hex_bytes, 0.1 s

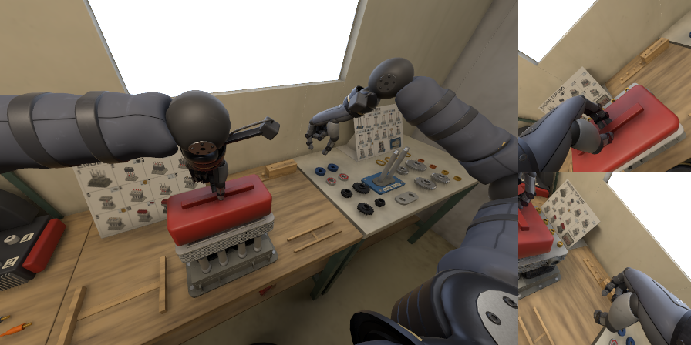R 176 267 448, 1 100 1, -74 0 67, 16, tips 15 25 125, 15 69 126, 6 44 74, -10 40 66, -22 39 59. L -92 288 286, 1 100 -8, 36 -8 -93, 10, tips 15 -35 124, 24 -61 125, 5 -60 126, -10 -43 56, -22 -41 51. Base. Head -23 39. Camera 619, 0 63 78, 100 0 0

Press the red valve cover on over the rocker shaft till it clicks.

800800800800800800D528008008008008008008008008008008008008008008007FF7F7828800800800FFF800800800800800800800800800800800800800800800800800800800800
